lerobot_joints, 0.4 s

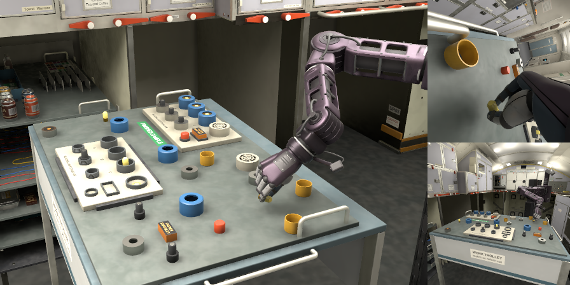R joints 78 111 -100 115 36 -64 55, 260 -587 848, -29 -35 -89, 77 -64 0, 3, tips 13 27 104, 13 50 105, 5 37 57, -8 33 51, -17 33 47. Torso joints 587. Base. Camera 1294 -546 1438, -90 -14 -41, -15 99 0
{"j1.pos": 78.0, "j2.pos": 111.3, "j3.pos": -100.3, "j4.pos": 114.9, "j5.pos": 36.2, "j6.pos": -64.5, "j7.pos": 54.8, "grip.pos": 4, "thumb_x.pos": 12.7, "thumb_y.pos": 27.5, "thumb_z.pos": 104.4, "index_x.pos": 13.3, "index_y.pos": 49.7, "index_z.pos": 105.4, "middle_x.pos": 5.3, "middle_y.pos": 36.7, "middle_z.pos": 57.5, "ring_x.pos": -8.1, "ring_y.pos": 33.4, "ring_z.pos": 51.5, "little_x.pos": -17.1, "little_y.pos": 32.8, "little_z.pos": 46.7, "t1.pos": 587.0, "forward.pos": 0.0, "left.pos": 0.0, "turn_left.pos": 0.0}

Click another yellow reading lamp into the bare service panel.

{"j1.pos": 81.7, "j2.pos": 117.7, "j3.pos": -100.1, "j4.pos": 109.2, "j5.pos": 54.3, "j6.pos": -47.6, "j7.pos": 45.7, "grip.pos": 0, "thumb_x.pos": 13.9, "thumb_y.pos": 39.4, "thumb_z.pos": 100.6, "index_x.pos": 15.2, "index_y.pos": 37.6, "index_z.pos": 101.3, "middle_x.pos": 5.3, "middle_y.pos": 36.7, "middle_z.pos": 54.8, "ring_x.pos": -8.2, "ring_y.pos": 33.4, "ring_z.pos": 49.8, "little_x.pos": -17.2, "little_y.pos": 32.9, "little_z.pos": 44.4, "t1.pos": 586.1, "forward.pos": 0.1, "left.pos": 0.1, "turn_left.pos": 0.0}
